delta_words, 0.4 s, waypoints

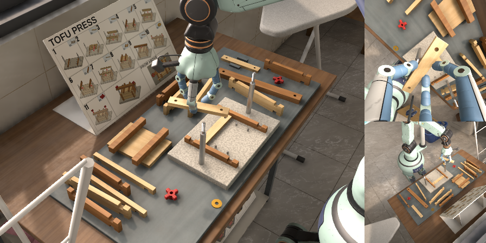R 38 620 747, -1 100 0, 24 0 97, 30, tips 0 -25 147, 19 12 146, -17 11 147. Base. Camera 848, 1 68 74, 100 -1 0

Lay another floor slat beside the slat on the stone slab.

R right 63 down 37 away 63 ccw 35 close 15t500504499i500497500m501496499 B499500500
